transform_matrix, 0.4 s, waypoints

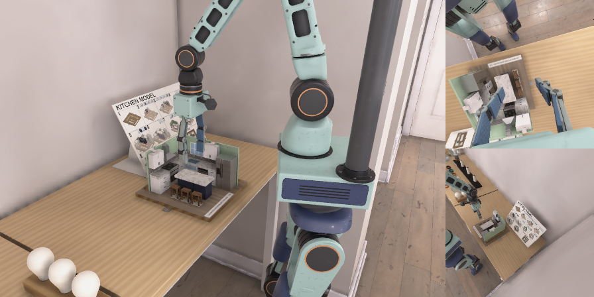R 356 -27 213, 0 0 -100, 35 94 0, 80. Base. Camera 125 918 662, 13 -90 -41, -99 -15 1
matrix: -0.936 0.351 0.004 0.356 0.351 0.936 0.000 -0.027 -0.004 0.001 -1.000 0.213; gripper: 0.080
base: 0.000 0.000 0.000

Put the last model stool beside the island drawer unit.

done
